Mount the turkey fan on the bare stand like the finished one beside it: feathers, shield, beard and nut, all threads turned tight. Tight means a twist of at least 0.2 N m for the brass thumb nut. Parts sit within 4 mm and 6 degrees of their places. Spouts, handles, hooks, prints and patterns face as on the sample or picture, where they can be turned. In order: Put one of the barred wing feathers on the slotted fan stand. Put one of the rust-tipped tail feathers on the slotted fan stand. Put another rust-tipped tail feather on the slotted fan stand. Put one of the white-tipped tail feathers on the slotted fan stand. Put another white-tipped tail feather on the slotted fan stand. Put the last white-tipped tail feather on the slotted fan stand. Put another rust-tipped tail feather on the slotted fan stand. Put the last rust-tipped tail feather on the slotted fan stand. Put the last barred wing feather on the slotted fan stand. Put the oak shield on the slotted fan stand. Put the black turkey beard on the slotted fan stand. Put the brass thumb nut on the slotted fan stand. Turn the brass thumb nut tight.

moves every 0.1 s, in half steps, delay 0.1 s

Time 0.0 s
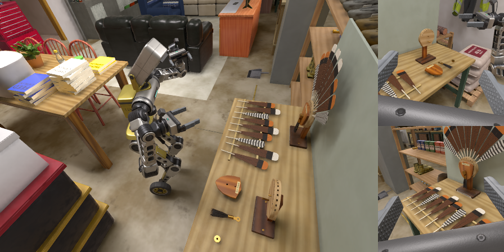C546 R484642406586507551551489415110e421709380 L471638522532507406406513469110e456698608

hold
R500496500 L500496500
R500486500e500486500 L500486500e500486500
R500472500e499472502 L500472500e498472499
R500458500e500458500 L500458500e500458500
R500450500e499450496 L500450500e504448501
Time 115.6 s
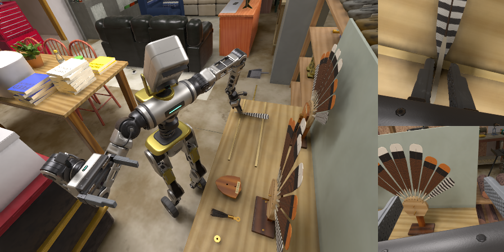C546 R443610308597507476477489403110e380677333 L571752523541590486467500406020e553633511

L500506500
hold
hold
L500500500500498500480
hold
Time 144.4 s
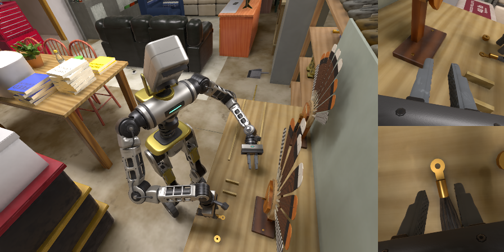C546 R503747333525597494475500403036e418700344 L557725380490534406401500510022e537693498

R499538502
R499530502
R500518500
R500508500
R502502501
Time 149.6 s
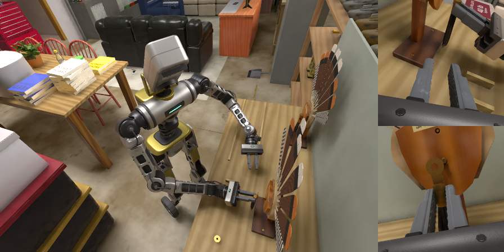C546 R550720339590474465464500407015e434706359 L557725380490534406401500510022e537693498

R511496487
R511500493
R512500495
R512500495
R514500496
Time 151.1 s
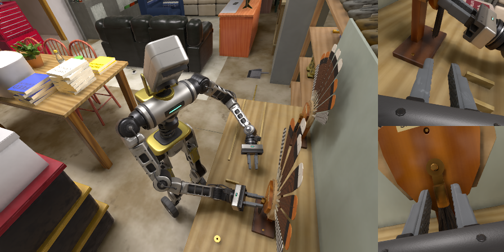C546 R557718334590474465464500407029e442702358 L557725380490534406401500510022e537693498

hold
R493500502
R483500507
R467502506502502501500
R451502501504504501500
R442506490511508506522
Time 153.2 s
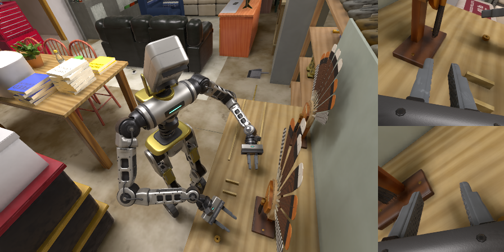C546 R519730315574550456439524425051e406696339 L557725380490534406401500510022e537693498

R476518488522498530500
R476520488521498532500
R478518489521498532500
R478516489519498531500
R480516491519498533500
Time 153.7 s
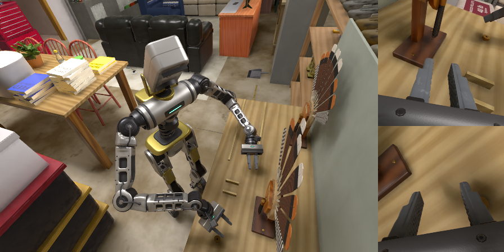C546 R512736311554579472433520428051e411684329 L557725380491534406401500510022e537693498

R481516494519498533500
R481516494517498533500
R482516492517498533500
R482514492517498533500
R482512492514498534500
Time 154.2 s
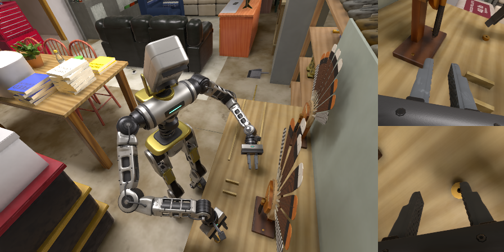C546 R507740309530594486430512430051e420680326 L557725380491534406401500510022e537693498

R483512495514498534500
R485510495512498529500
R489508494508500521500
R495504496504500514500
R498502499
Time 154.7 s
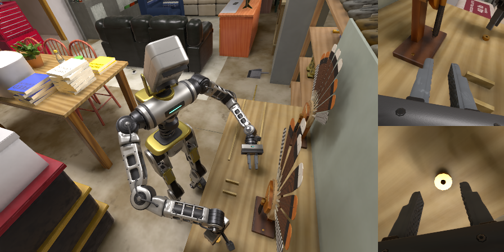C546 R503743307502600499429501429051e434676328 L557725380491534406401500510022e537693498

hold
R498500499500500500500
hold
R500506500
R500516500
R500530500
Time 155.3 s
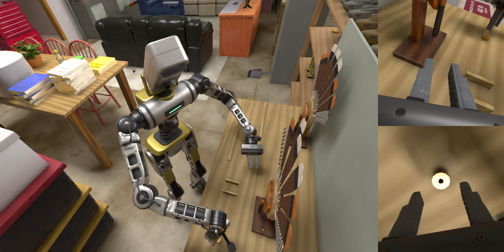C546 R502744307500600500429500429051e434677328 L557725380491534406401500510022e537693498

R500540500
R500540500
R500534500
R500522500
R500512500
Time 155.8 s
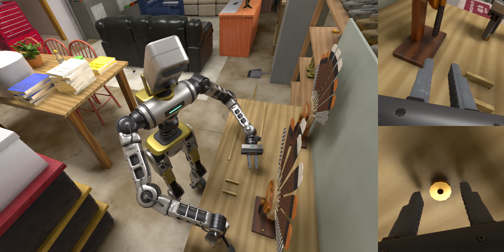C546 R502753307500600500430500429051e437680331 L557725380491534406401500510022e537693498

R500506500500502500500
R500502500
hold
R500500500500500500460
R500500500500500500460
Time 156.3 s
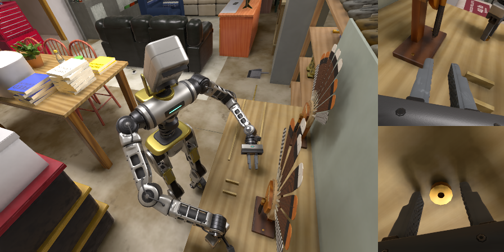C546 R502754307500600500429500430051e437680331 L557725380490534406401500510022e537693498

R500500500500500500461
hold
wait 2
R500486500
R500472500
R502460501497500495500
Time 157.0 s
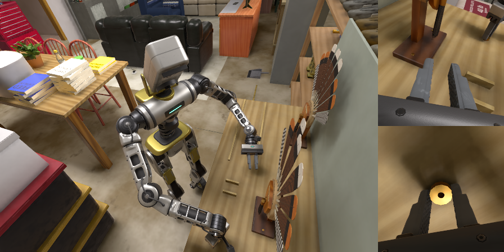C546 R502752307500600500429500430028e436679330 L557725380490534406401500510022e537693498

R507454504494500492500
R513458511488502484500
R522466516484502476500
R524472518481502473500
R527472521480502471500
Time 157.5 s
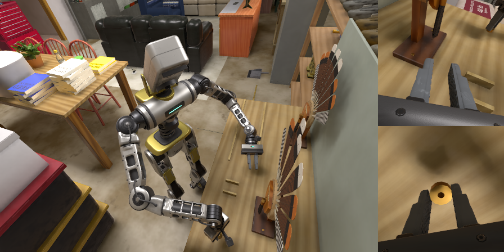C546 R505743309512599491428502430028e428679327 L557725380490534406401500510022e537693498

R529472522480500471500
R527472521477498472500
R529472520477498472500
R531472522478498470500
R531472520476496471500
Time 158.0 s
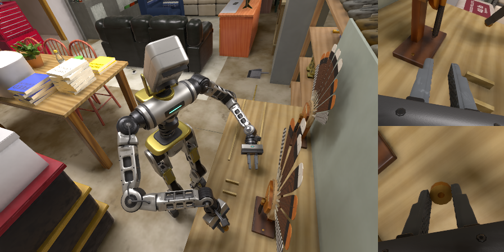C546 R513735315538588472430507429028e420681327 L557725380490534406401500510022e537693498

R531474522476496471500
R533472523477494472500
R534472524477494474500
R534474524477492474500
R536474526476490471500
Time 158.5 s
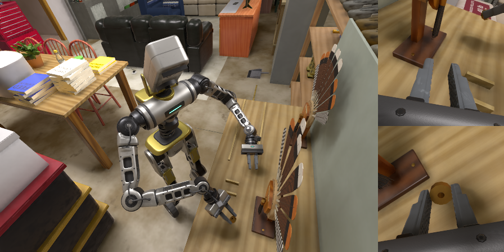C546 R522727321560567456435508424028e418686331 L557725380490534406401500510022e537693498

R536474526476490471500
R538474527477490472500
R538474527479488472500
R538474527479486474500
R540476527477486474500
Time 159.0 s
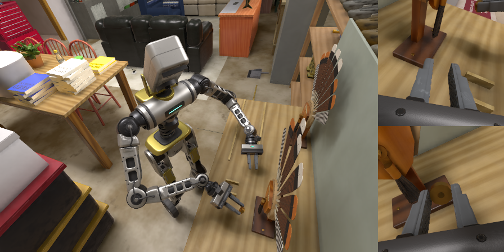C546 R532720328579538452445507417028e419693336 L557725380490534406401500510022e537693498

R540476527479486472500
R539478529481484473500
R537478529481482473500
R531484522484486478500
R522490517490490486500
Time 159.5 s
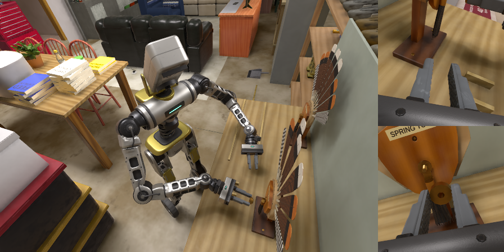C546 R543714336591508460459502409028e423699344 L557725380491534406401500510022e537693498

R512494510494494492500
hold
R500498500
hold
hold
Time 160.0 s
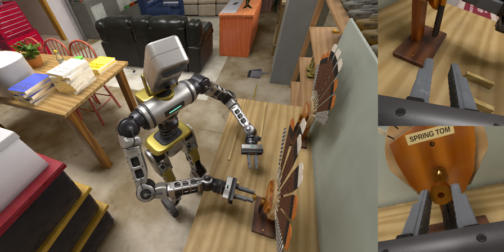C546 R546713338593500464464500407028e425701346 L557725380491534406401500510022e537693498

hold
R505496497
R509490497
R514486496
R514486494
R515490492
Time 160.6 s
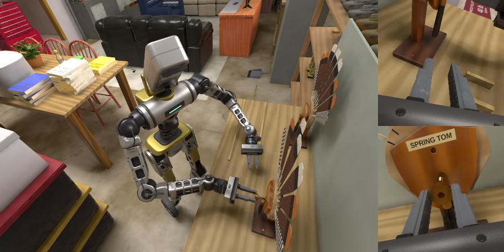C546 R549710337593500464464500407028e427700345 L557725380490534406401500510022e537693498

R514494494
R512498495
R509500497
R509500497
R511500497
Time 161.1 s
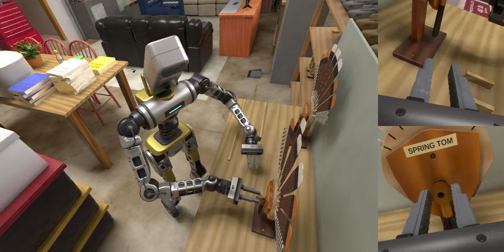C546 R552709336593500464464500407028e430699345 L557725380490534406401500510022e537693498

R509500497
R505500497
R503498499
hold
hold
R500498500543500484500
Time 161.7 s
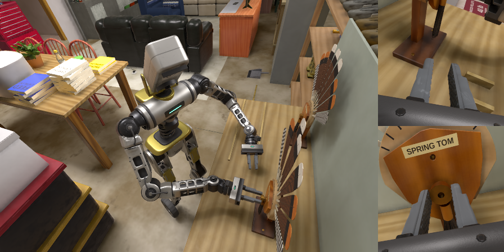C546 R553710335593500464464500407028e431699346 L557725380490534406401500510022e537693498

R500498500583500470500
R500498500598500464500
R500498500598500464500
R500498500598500464500
R500498500598500464500
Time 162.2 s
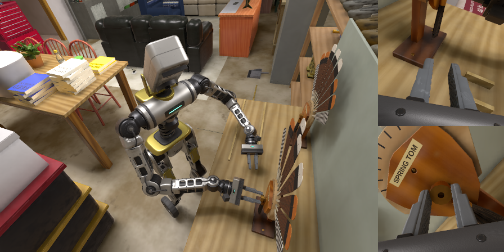C546 R553710335593500464476574437028e430705354 L557725380490534406401500510022e537693498

R500500500598500464500
R500500500598502464500
R500500500598502464500
R500500500598500464500
R500500500598500464500
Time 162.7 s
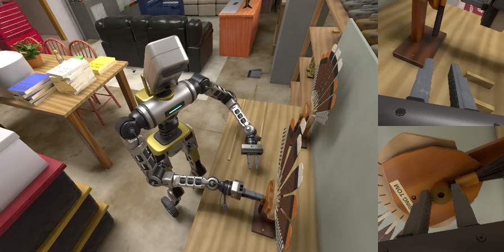C546 R553710335593500464509597524028e431711369 L557725380490534406401500510022e537693498

R500500500598502464500
R500500500596502463500
R500500500596502463500
R500500500596502463500
R500500500596502461500
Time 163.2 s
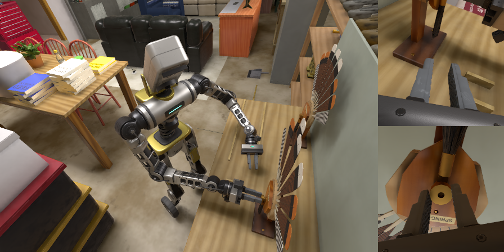C546 R553710335594500465533532589028e433712376 L557725380490534406401500510022e537693498

R500500500596504461500
R500500500598502464500e503500509
R500500500597502466500
R500500500599502464500
R500500500599500464500e499500497
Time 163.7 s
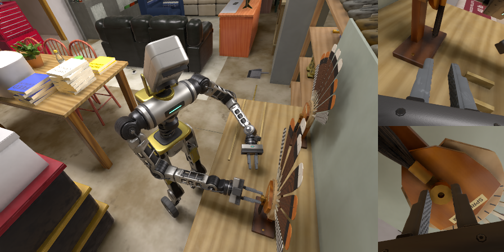C546 R554710335593500464528438573028e435712380 L557725380490534406401500510022e537693498

R500498500598500464500
R500498500603500461500e499500496
R500498500600500463500
R500498500600500463500e499500497
R500498500600500463500
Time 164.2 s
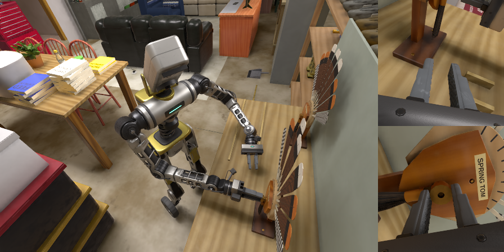C546 R554710335593500464497400491028e435712380 L557725380490534406401500510022e537693498

R500498500598500462500e501500498
R500498500594502463500
R500498500577500470500e500500500
R500498500556500476500
R500498500530502486500
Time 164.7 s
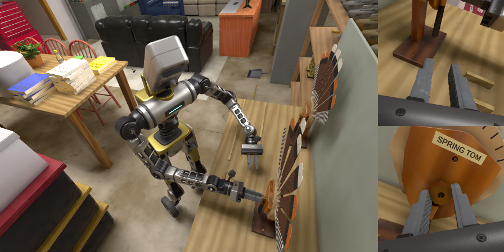C546 R554710335593501464471443423028e434712379 L557725380490534406401500510022e537693498

hold
R500498500501502498500
hold
R500500500500500500510
R500500500500500500508
hold
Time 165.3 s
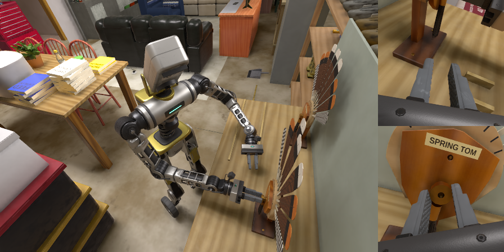C546 R554709335594500465469451418039e435712379 L557725380490534406401500510022e537693498

hold
R500500500493502502500
R498500499460500514500
R496502501421500530500
R496500501405500535500
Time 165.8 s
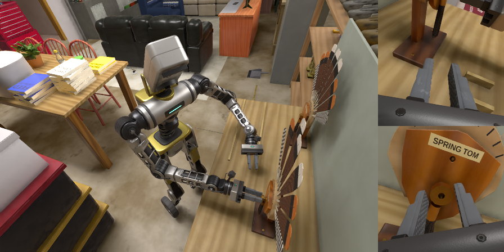C546 R554709335593500464471440425036e434712380 L557725380490534406401500510022e537693498

R495500503402500536500
R498500499402500536500
R500500500404500537500
R500500500405500535500
R500500500403500534500
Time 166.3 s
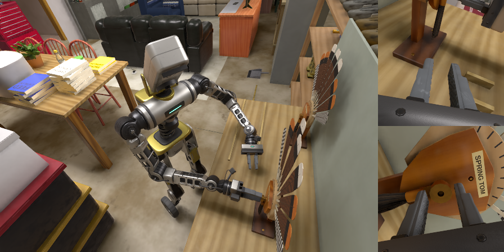C546 R553710335593500464502400505036e432712376 L557725380490534406401500510022e537693498

R500500500402500536500
R500500500404500537500e489490450
R500500500404500537500
R498500499405500535500
R500500500405500535500
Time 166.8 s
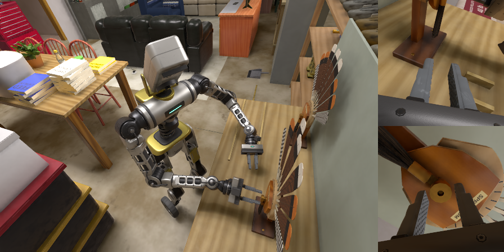C546 R553710335593500464532450581036e430710366 L557725380490534406401500510022e537693498

R500500500404500537500e499470437
R500500500404500537500
R501500498404500537500
R500502500404500537500
R500500500404500537500e508468456
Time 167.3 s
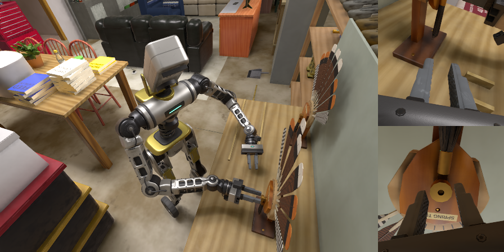C546 R553709335593500464533544583036e430703352 L557725380491534406401500510022e537693498

R500500500402498536500
R501500498402498536500
R500500500404500537500
R500500500402500536500e516466469
R502500501402500536500
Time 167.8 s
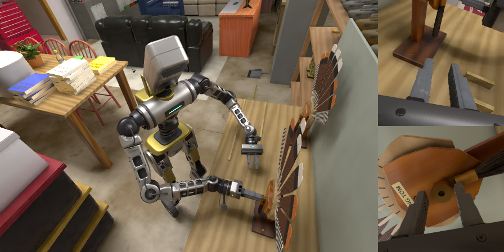C546 R552710335593500464504599512036e432695341 L557725380490534406401500510022e537693498

R503500499402500536500
R502500501404500537500e517466478
R500500500402500536500
R500500500402500536500
R503500499402500536500e522464484
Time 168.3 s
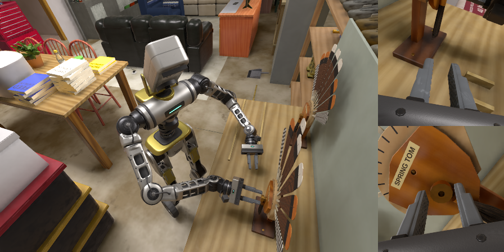C546 R553710335593500464473565429036e437685335 L557725380491534406401500510022e537693498

R502498501402500536500
R502500501404500537500
R501500503404500537500
R500500500407500535500e524462491
R500500500424498528500
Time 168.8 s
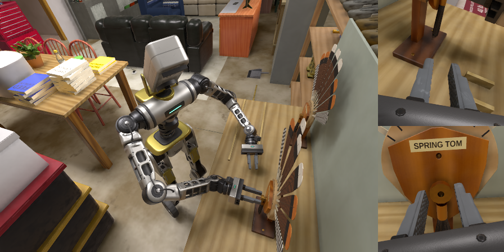C546 R553709335593500464465472410036e442676331 L557725380491534406401500510022e537693498

R500500500445498520500
R500500500471500512500
R500500500491500503500
hold
hold
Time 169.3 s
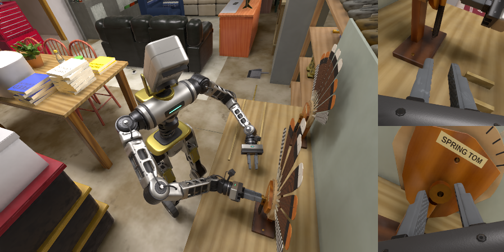C546 R553709335593500464474432432036e446671330 L557725380490534406401500510022e537693498

R500500500500500500464
hold
hold
hold
R500500500508500496500
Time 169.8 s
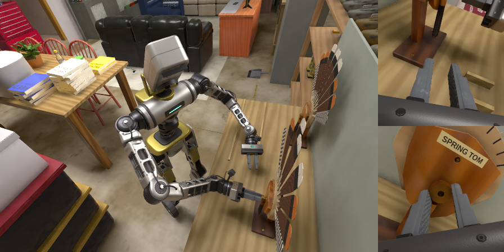C546 R553710335593500464474432432029e446671330 L557725380490534406401500510022e537693498

R502500501543500484500
R502500501579500470500
R502500501595502465500e481532508
R500498500597500466500
R500498500598500464500
